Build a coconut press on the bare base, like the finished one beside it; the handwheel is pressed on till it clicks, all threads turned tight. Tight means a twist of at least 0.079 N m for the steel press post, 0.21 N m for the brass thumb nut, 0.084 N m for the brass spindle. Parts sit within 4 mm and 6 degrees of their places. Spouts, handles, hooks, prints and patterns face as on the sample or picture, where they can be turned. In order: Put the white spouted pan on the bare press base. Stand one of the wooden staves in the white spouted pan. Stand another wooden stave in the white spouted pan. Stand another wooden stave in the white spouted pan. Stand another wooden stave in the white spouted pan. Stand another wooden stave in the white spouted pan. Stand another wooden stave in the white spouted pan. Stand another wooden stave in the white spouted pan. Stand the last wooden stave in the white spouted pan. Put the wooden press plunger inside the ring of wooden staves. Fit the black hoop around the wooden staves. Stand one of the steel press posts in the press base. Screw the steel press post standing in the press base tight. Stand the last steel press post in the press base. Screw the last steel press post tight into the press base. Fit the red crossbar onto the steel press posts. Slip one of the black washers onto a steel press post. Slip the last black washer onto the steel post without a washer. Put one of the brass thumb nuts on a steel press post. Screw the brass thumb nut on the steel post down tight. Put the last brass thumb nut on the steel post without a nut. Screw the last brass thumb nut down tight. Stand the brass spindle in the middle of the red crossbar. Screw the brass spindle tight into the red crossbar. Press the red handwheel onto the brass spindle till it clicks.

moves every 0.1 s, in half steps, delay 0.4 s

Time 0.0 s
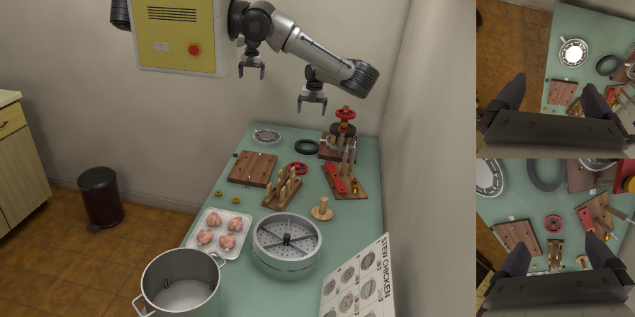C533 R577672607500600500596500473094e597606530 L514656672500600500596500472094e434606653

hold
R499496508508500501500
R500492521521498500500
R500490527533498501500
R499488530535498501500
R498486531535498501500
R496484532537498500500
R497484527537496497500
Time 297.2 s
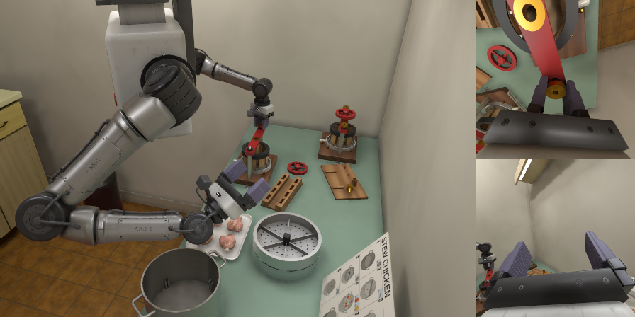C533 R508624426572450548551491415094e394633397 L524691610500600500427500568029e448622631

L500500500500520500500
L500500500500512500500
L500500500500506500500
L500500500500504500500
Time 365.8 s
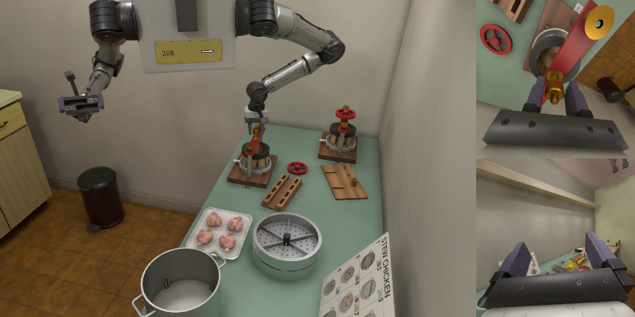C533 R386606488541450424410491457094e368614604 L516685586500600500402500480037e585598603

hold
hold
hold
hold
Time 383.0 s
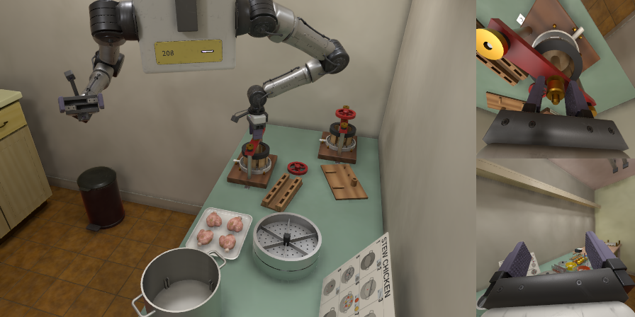C533 R386606488541450424410491457094e368614604 L516690586500600500452500588038e587604594

L500498500500398500463
L500498500500434500500
L500500500500472500500
hold
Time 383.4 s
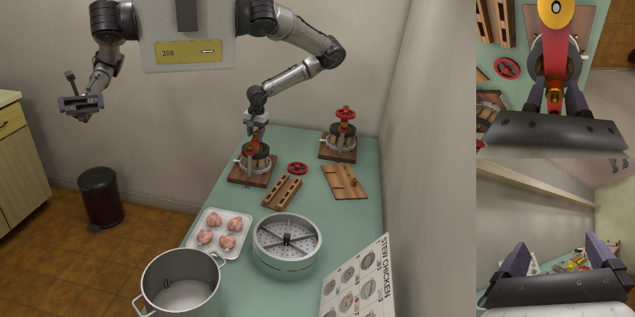C533 R386606488541450424410491457094e368614604 L516690586500600500403500525038e585601601

L500500500500498500500
hold
hold
hold
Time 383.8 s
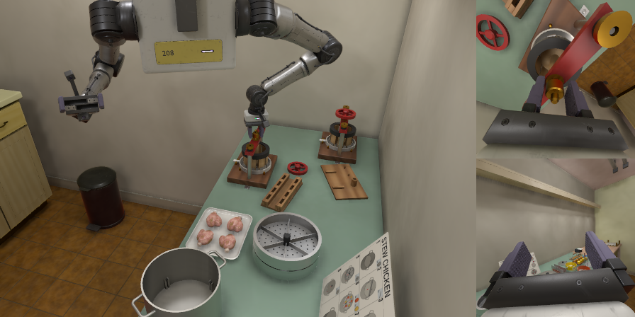C533 R386606488541450424410491457094e368614604 L516690586500600500401500483036e583600604

hold
L497500500498546501500
L497500500498592501500
L497502500500610500500
L497502500500610500500
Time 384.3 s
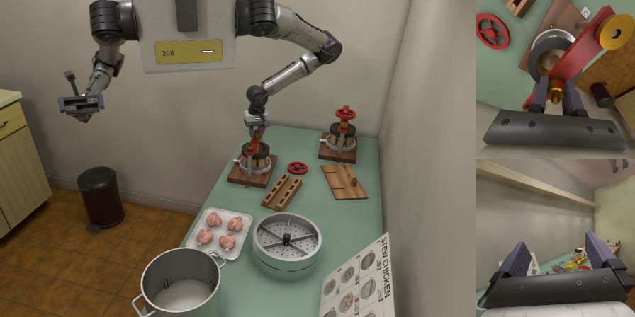C533 R386606488541450424410491457094e368614604 L516690586500600500402500483027e583600604

L497502500501610502500e516516460
L497502500501610502500
L499502498501612502500
L499502498501612502500
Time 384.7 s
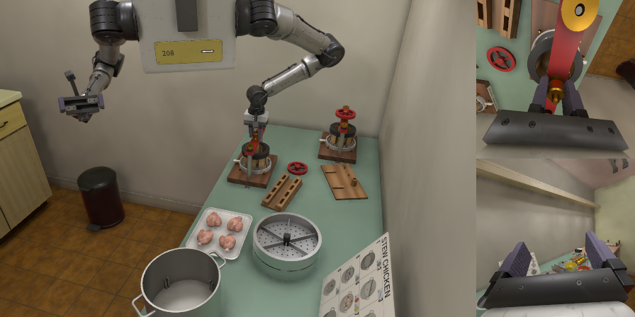C533 R386606488541450424410491457094e368614604 L516690586500600500411500545027e586603597

L499502498500610500500
L499502498500610500500
L499502498501610502500
L499502498500610500500
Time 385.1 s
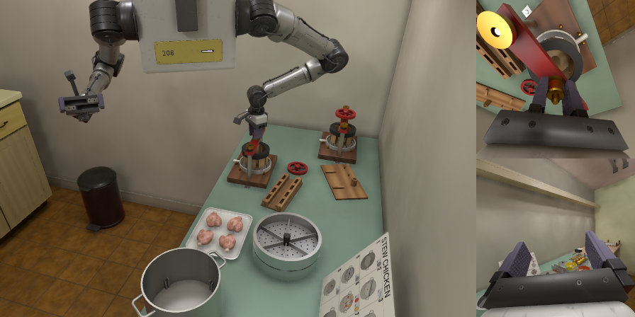C533 R386606488541450424410491457094e368614604 L516690586500600500473500596027e588606590

L499502498500610500500
L499502498500610500500
L497502497500610500500e504516465
L497502497500610500500
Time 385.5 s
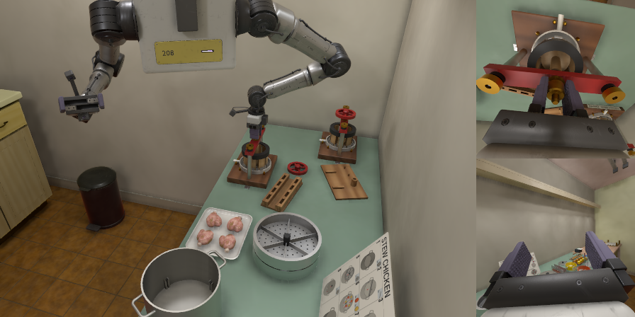C533 R386606488541450424410491457094e368614604 L516690586500600500552500585027e590608584

L497502497500610500500
L497502497500610500500
L497502497500612500500
L497502497500612500500
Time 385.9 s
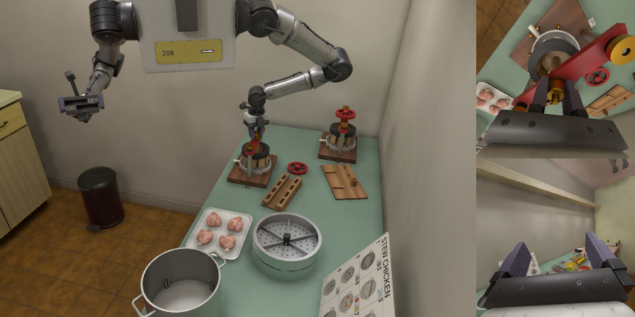C533 R386606488541450424410491457094e368614604 L516690587500600500598500519027e590611578

L497502497500610500500
L497500497500604500510e494520460
L497500497500568500500
L496500498500530500500
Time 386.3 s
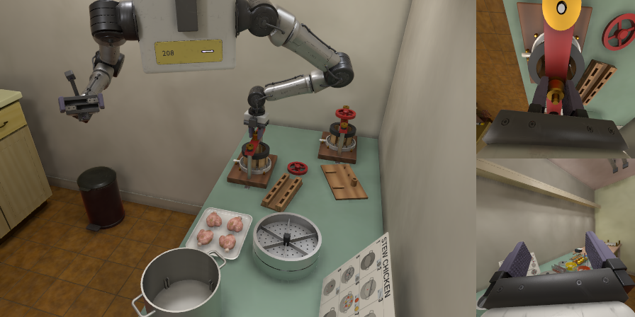C533 R386606488541450424410491457094e368614604 L517691587500600500581500441027e591613571

L496500498500510500500
hold
hold
hold
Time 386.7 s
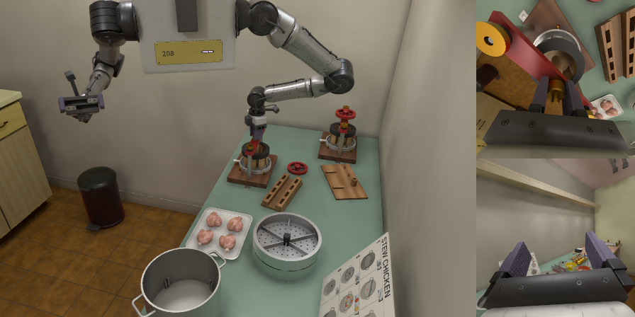C533 R386606488541450424410491457094e368614604 L517691586500600500532500405027e590616565

hold
hold
L502500499499454498500
L500500500500408500500
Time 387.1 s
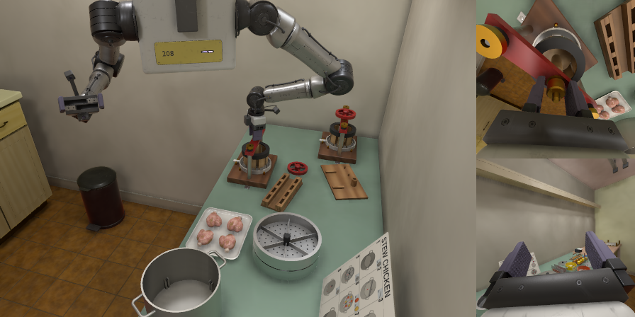C533 R386606488541450424410491457094e368614604 L516691586500600500530500405037e590616565

L500500503500394500500
L500500500500392500500
L500500500500392500500
L500500500500392500500
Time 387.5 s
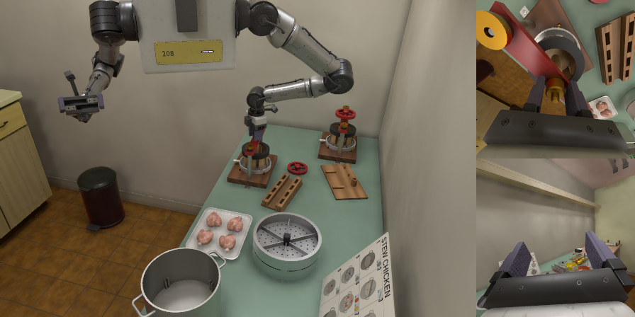C533 R386606488541450424410491457094e368614604 L516691586500600500560500420037e590615569

L500500500500392500500
L500500500500392500500
L500500500500392500500
L500500500499392498500
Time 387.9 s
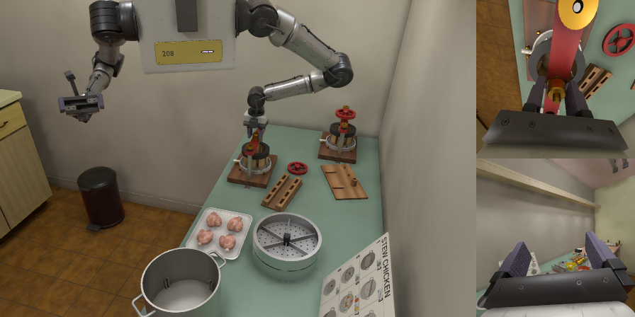C533 R386606488541450424410491457094e368614604 L516691586500600500599500489037e590612576

L500500500499392498500e496492522
L500500500500392500500
L500500500500392500500
L500498503500392500500
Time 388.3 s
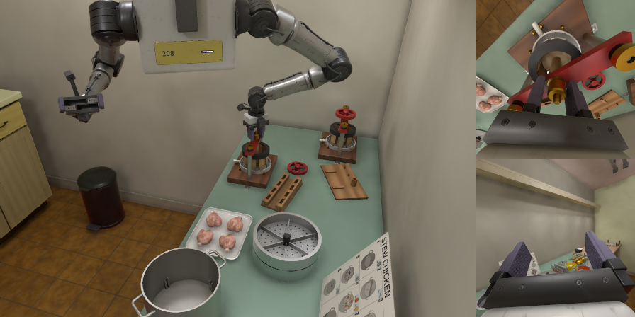C533 R386606488541450424410491457094e368614604 L516691586500600500575500566037e590609583

L500498500500392500500
L499500498500392500500
L500500500500392500500
L500500500500394500500
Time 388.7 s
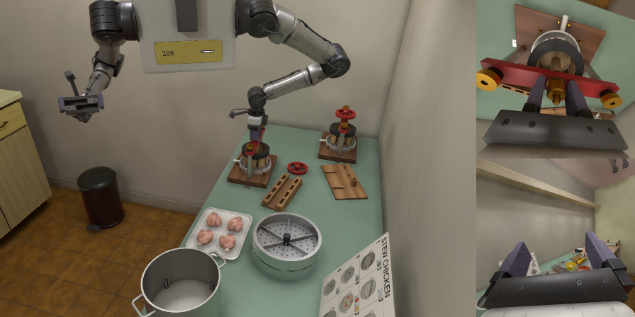C533 R386606488541450424410491457094e368614604 L516691586500600500503500600037e589607589

L502500499499392498500
L500500500499392498500e488488529
L498500501500392500500
L500500500500398500463
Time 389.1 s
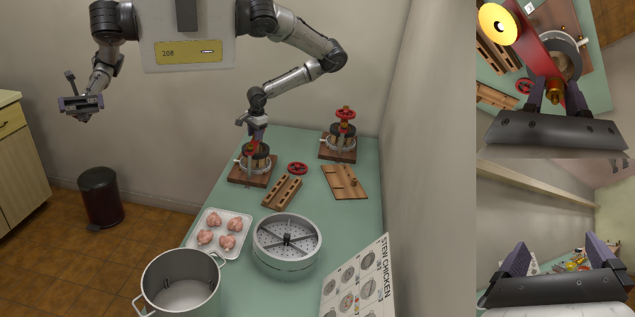C533 R386606488541450424410491457094e368614604 L516691586500600501429499570037e587604595

L501500502500434500500
L500500500500472500500
hold
hold
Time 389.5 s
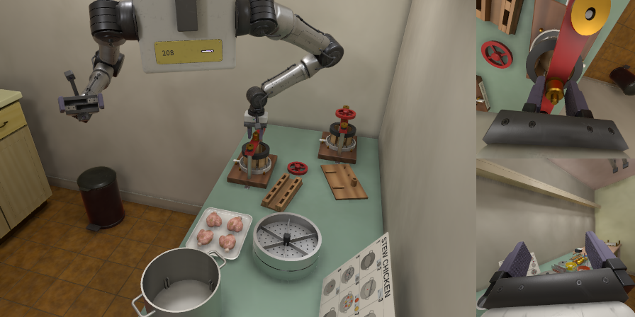C533 R386606488541450424410491457094e368614604 L516691586500600500400500498037e583601603

hold
hold
hold
L497500500498544501500
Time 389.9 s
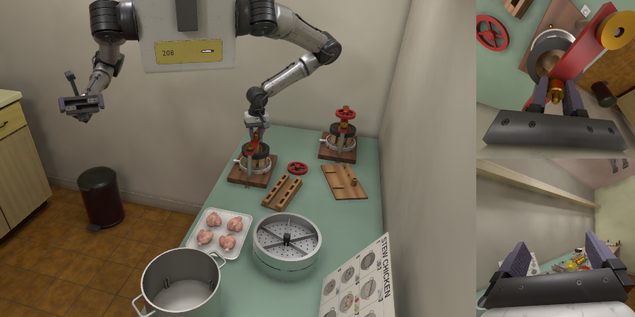C533 R386606488541450424410491457094e368614604 L516691586500600501401500485028e583600604

L497500500498588501500
L497500500500606500500
L497500500500606500500
L497500500498606501500
L497500500500606500500e514516464
L499500498500606500500
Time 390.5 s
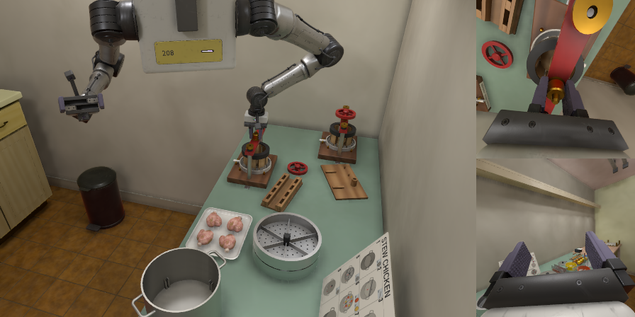C533 R386606488541450424410491457094e368614604 L516691586500600500407500536028e585603599

L499500498501604502500
L499502498501604502500
L499502498500604500500
L499502498500606500500
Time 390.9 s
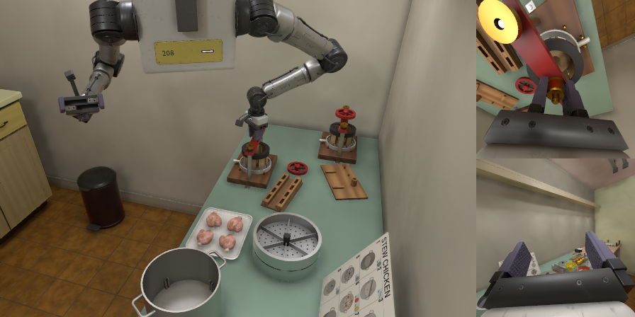C533 R386606488541450424410491457094e368614604 L516691586500600500461500592028e588606592

L499500498501600502500
L499500498500568500500
L499500498500538500500
L499500498500522500500
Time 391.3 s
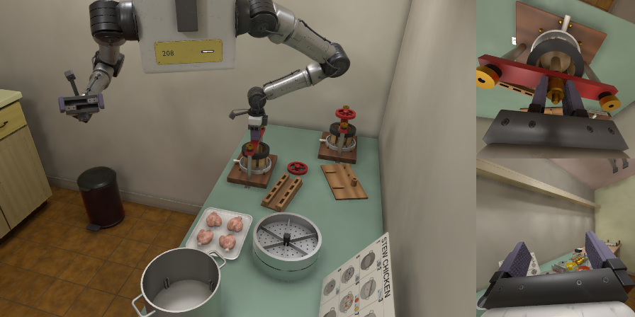C533 R386606488541450424410491457094e368614604 L516692586500600500538500592028e589608586

L499500498500520500500
L499500498500520500500
L499500498500522500500
L499500498500534500500
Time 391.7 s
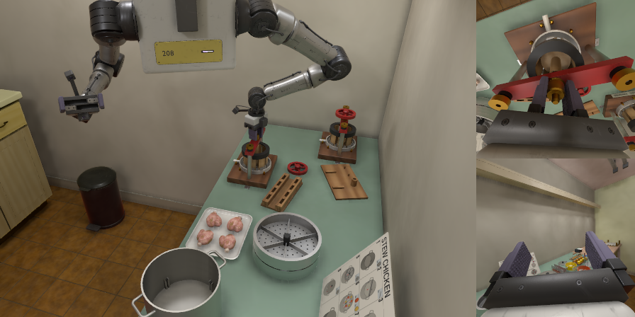C533 R386606488541450424410491457094e368614604 L516692586500600500569500572028e589609583

L499500498500550500500
L499500498500558500500e502510477
L497500497500558500500
L497500497500560500500
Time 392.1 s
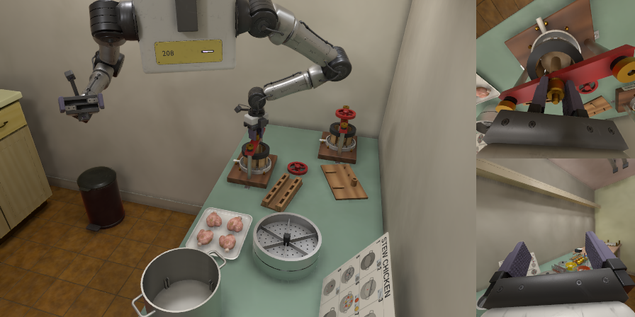C533 R386606488541450424410491457094e368614604 L516692586500600500582500557028e590610582

L497500497500556500500
L497500497500542500500
L497500497500528500500
L497500497500520500500
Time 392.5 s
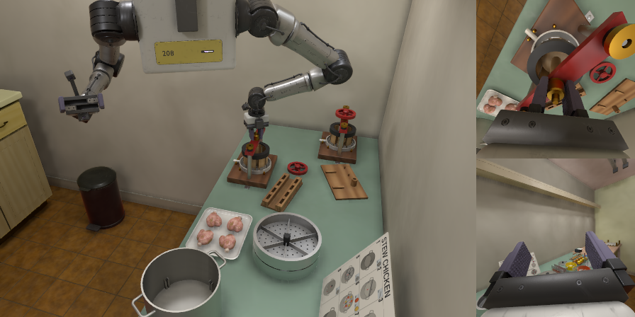C533 R386606488541450424410491457094e368614604 L516692586500600500599500516028e590611578

L497500497500520500500
L497500497500520500500
L497500497500522500500
L497500497500536500500
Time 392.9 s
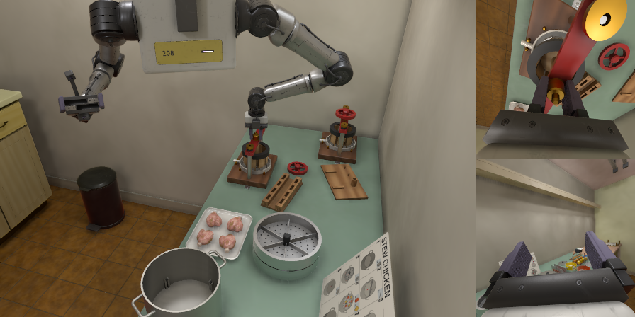C533 R386606488541450424410491457094e368614604 L516692586500600500600500491028e590612576

L497500497500550500500
L497500497500556500500
L497500497500558500500
L497500497500560500500
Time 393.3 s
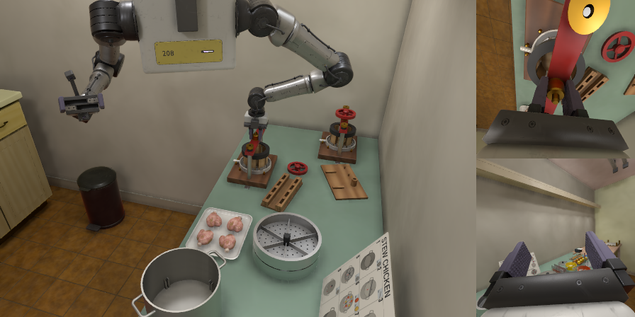C533 R386606488541450424410491457094e368614604 L516692586500600500596500471028e590613574

L497500497500556500500
L497500497500542500500
L497500497500528500500
L499500498500500500500
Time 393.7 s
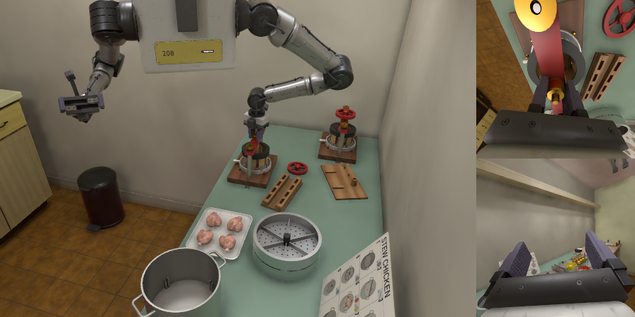C533 R386606488541450424410491457094e368614604 L516692586500600500574500433028e590614570

L500500500
hold
L500500500500498500500
hold
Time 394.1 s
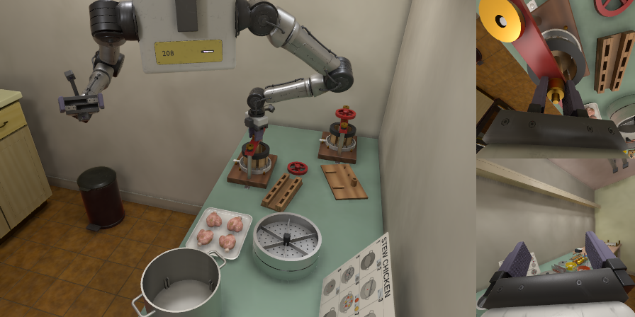C533 R386606488541450424410491457094e368614604 L516692586500600500561500421028e590615569

hold
L500500500500512500500
L500500500500528500500
L500500500500532500500
L500500500500530500500
L500500500500524500500
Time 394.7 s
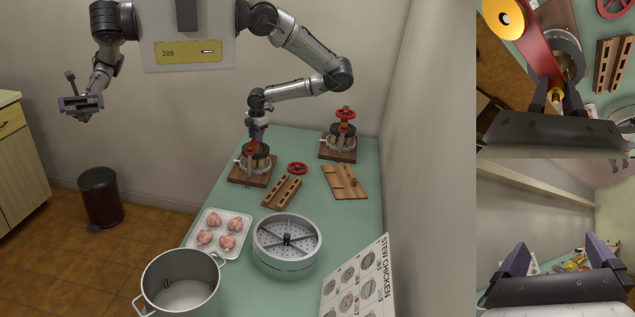C533 R386606488541450424410491457094e368614604 L516692586500600500562500421028e590615569

L500500500500516500500
L500500500500508500500
hold
hold
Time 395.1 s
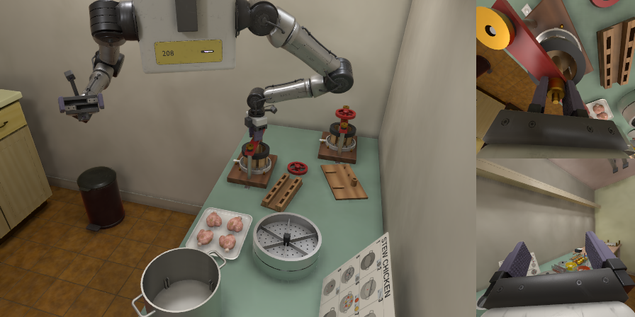C533 R386606488541450424410491457094e368614604 L516692586500600500544500410028e590616567

L500500500500502500510
hold
hold
L500500500500500500500
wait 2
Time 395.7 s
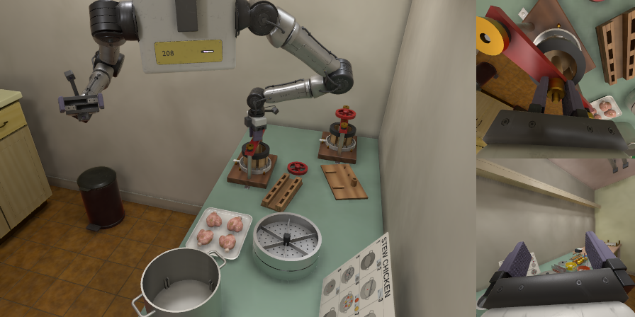C533 R386606488541450424410491457094e368614604 L516692586500600500539500408027e590616567

hold
hold
L500500500500500500463
hold
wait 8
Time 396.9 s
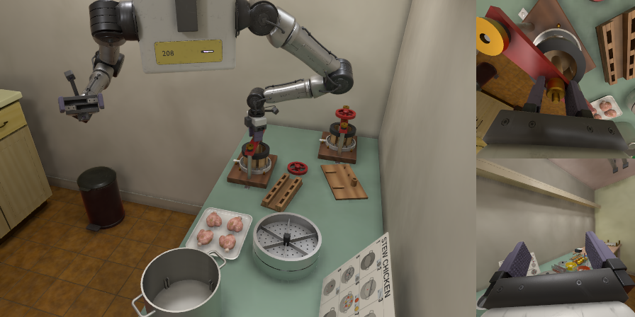C533 R386606488541450424410491457094e368614604 L516692586500600500539500408037e590616567

L500500500500506500500
L500500500500522500500
L500500500500534500500
L500500500500534500500
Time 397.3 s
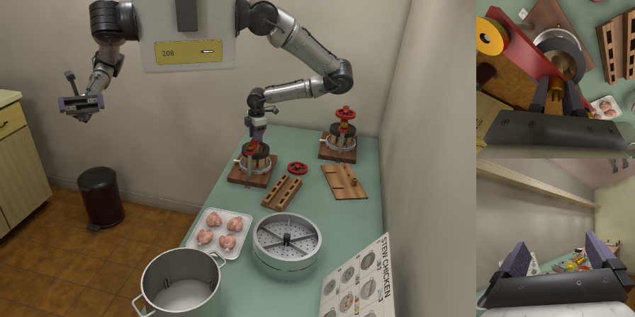C533 R386606488541450424410491457094e368614604 L516692586500600500539500408027e590616567

L502500499500528500500
L500500500500522500500
L500500500500516500500
hold
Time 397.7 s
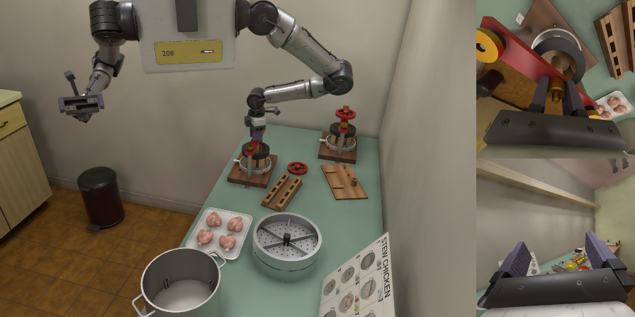C533 R386606488541450424410491457094e368614604 L516692586500600500523500403028e590616565

hold
L500500500500504500510
L500500500500504500509
hold
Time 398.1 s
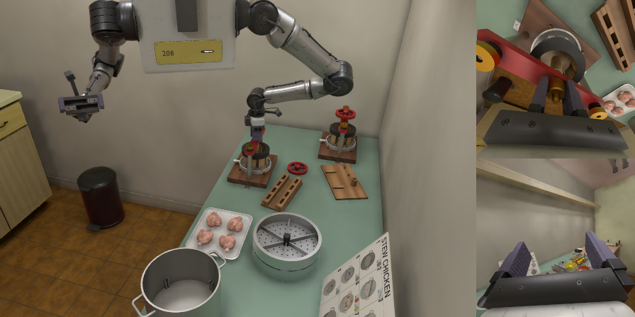C533 R386606488541450424410491457094e368614604 L516692586500600500514500401028e590617564

hold
hold
hold
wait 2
L500478500
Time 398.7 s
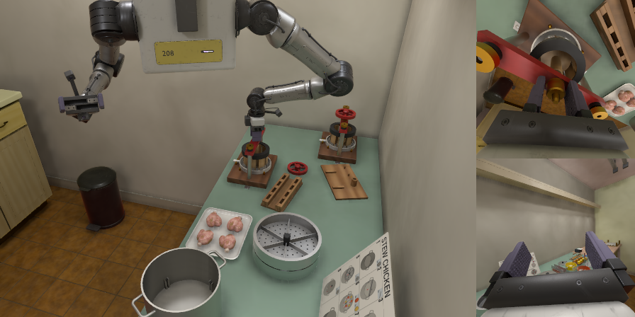C533 R386606488541450424410491457094e368614604 L516692586500600500513500401037e590617564

L502456499500500500504
L514446501500494500500
L530448503500486500500
L552476505500476500500
L568512505500470500500
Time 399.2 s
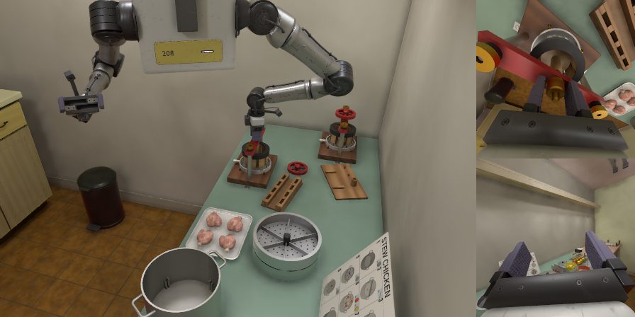C533 R386606488541450424410491457094e368614604 L516689586499600500512500401037e591615564

L575534504500466500500
L576540505500466500500
L576544505500466500500
L575550504500466500500
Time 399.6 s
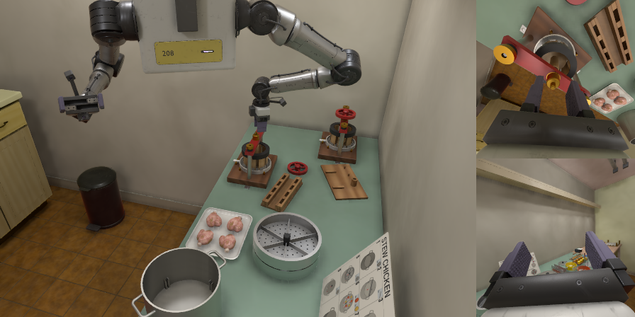C533 R386606488541450424410491457094e368614604 L525682587499600500525500403041e598602567

L575558504499466498500
L575562504499466498500
L571568505500468500500
L566576503500470500500
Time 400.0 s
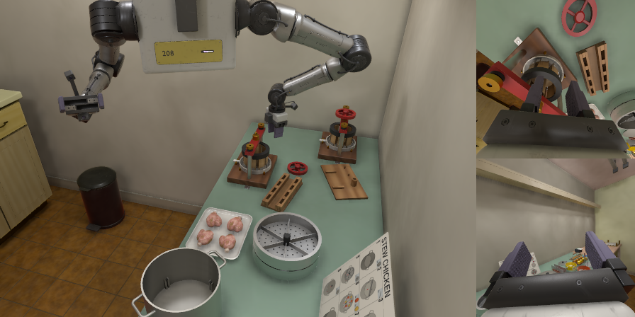C533 R386606488541451424410491457094e368614604 L541691588499600500549500413041e602593568

L554582504500474500500
L542586503500480500500
L525576502500488500500
L513560499500494500500
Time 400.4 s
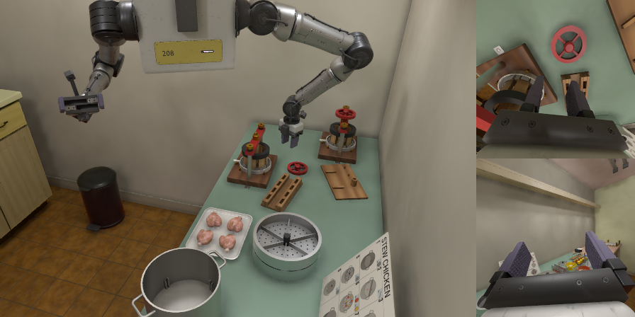C533 R386606488541450424410491457094e368614604 L557706589500600500569500428041e601595568

L506534500e486528491
Le495510491
hold
hold
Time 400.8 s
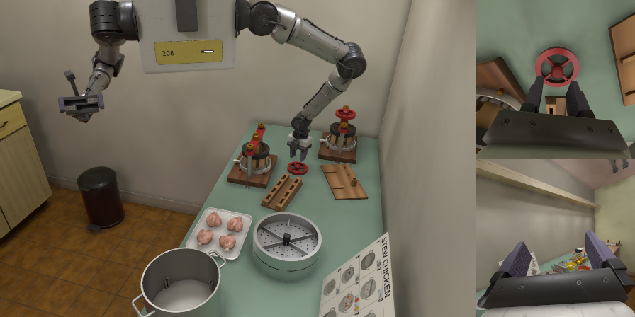C533 R386606488541450424410491457094e368614604 L565723589499600499578500438041e596605568

L497514500
L497528500
L497528500
L500520500502500499500
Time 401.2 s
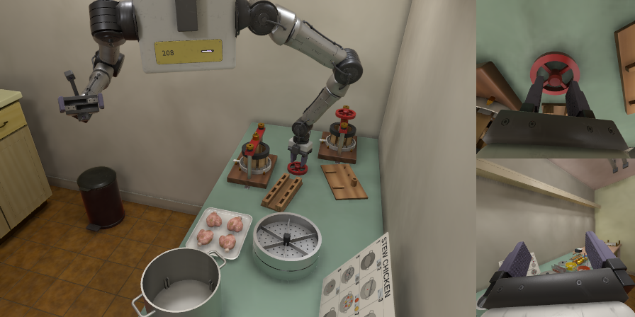C533 R386606488541450424410491457094e368614604 L566726589500600500579500438041e596607567

L501512502
hold
hold
L500500500500500500460
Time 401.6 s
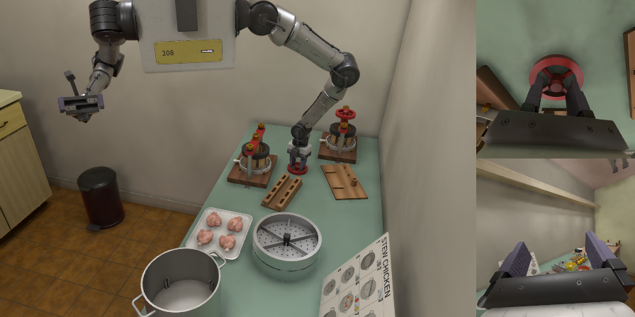C533 R386606488541450424410491457094e368614604 L565731589500600500579500438041e593611567

hold
hold
hold
hold
hold
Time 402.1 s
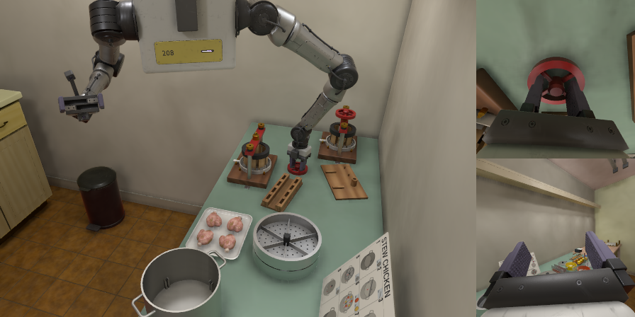C533 R386606488541450424410491457094e368614604 L565732590500600500578500438041e592612567

hold
hold
L500474500
L500448500
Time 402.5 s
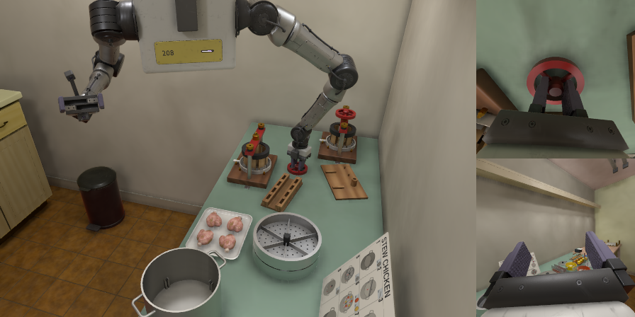C533 R386606488541450424410491457094e368614604 L565732590500600500578500438026e592612567

L503420500
L494400500500502500500
L479394500500506500500
L465398499498510501500
L449406496498514501500
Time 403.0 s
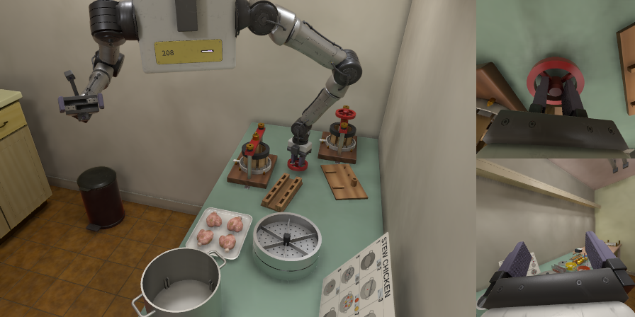C533 R386606488541450424410491457094e368614604 L565722589500600500578500438026e597604567

L438412496500518500500
L427420495500520500500
L419426496500522500500
L417432496500524500500
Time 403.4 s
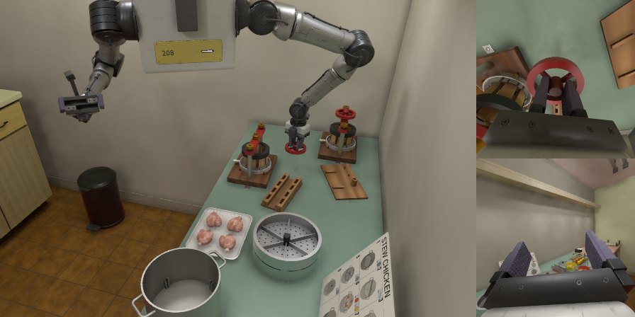C533 R386606488541450424410491457094e368614604 L558699589500600500574500432026e603588568

L413436494501526502500
L407442494501526502500
L407452494500526500500e472578498
L415478494500524500500
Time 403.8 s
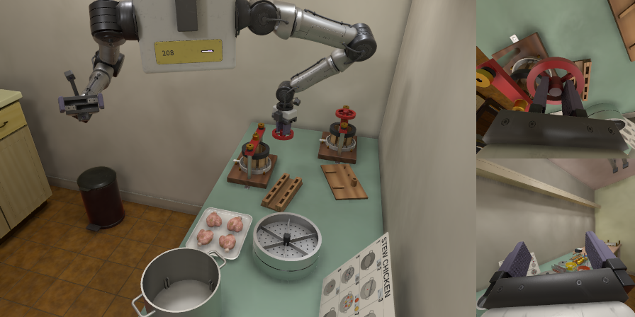C533 R386606488541450424410491457094e368614604 L541682588501600500561499421026e604587569

L429504495500520500500
L458528497
L486540499
L502528499
